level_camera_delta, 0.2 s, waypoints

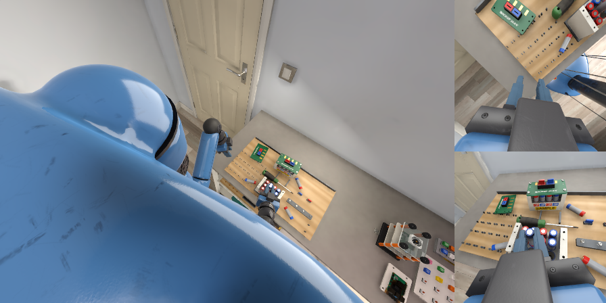R 218 770 208, 33 50 80, 93 0 -37, 17. L 8 717 390, 32 95 -2, -6 0 -100, 30. Base. Camera 874, 0 88 48, 100 0 0

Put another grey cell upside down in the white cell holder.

R500501500500500500483 L500500500 B500500500
